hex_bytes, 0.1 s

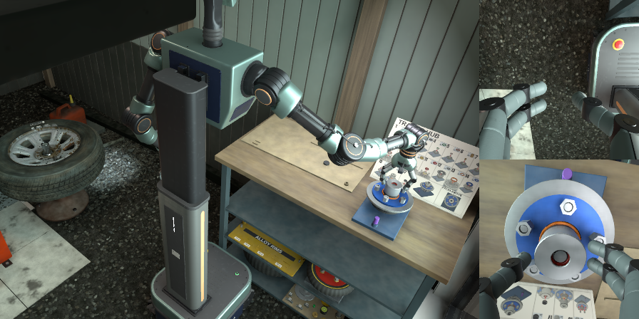R 683 1014 1181, -1 100 0, -90 -1 44, 66, tips 0 -42 145, 12 42 146, -12 41 146. L -290 1368 1514, -11 99 6, 73 12 -67, 30, tips 0 24 145, 12 -23 147, -12 -23 147. Base. Camera 2028, 4 62 79, 100 -6 0

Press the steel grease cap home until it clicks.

80080080080080080078E800800800800800800800800800800800800800800800C3B800800800800800800800800800800800800
